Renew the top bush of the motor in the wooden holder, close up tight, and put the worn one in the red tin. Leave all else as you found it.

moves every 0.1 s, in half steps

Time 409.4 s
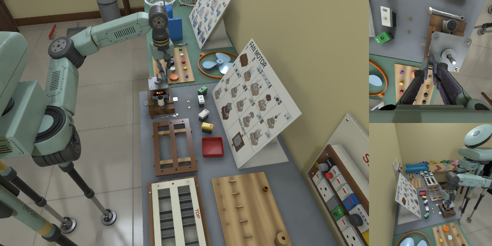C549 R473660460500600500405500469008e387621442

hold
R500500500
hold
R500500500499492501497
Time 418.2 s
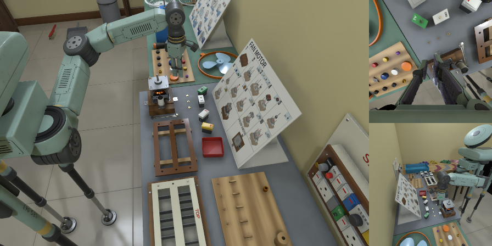C549 R485655460500600500460500408014e400617441

R416446500500612500500e428474489
R416462500500614500500e427482488
R418478499499614501500e427488485
R421496499500614503500e431498487
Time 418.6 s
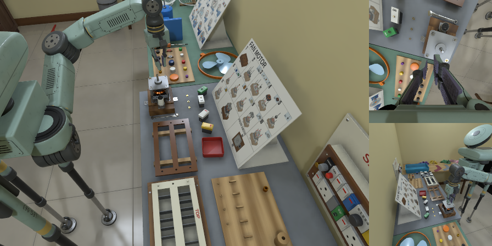C549 R467646460501600500405501470014e383613439

R435522500500606503500e437502487
R452544500499592501500e451516493
R473550500499558501500
R492540500499524501500
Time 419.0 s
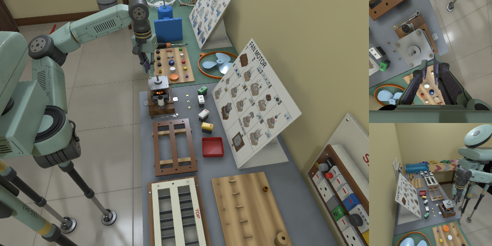C549 R456653460501600500406500534014e372617438

R500522500
hold
hold
hold
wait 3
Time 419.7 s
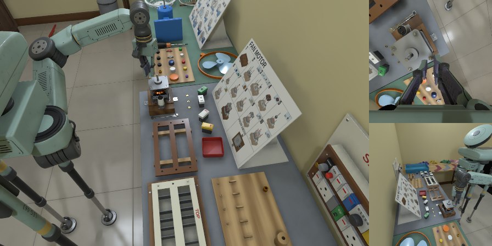C549 R456656460500600500407500537014e372618438

R500510500
R500520500500498500500
R500522500
R500518500
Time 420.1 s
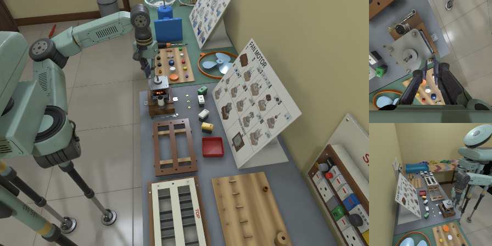C549 R456659460500600500407500536014e372620438

R500512500
hold
hold
R500500500500500500486
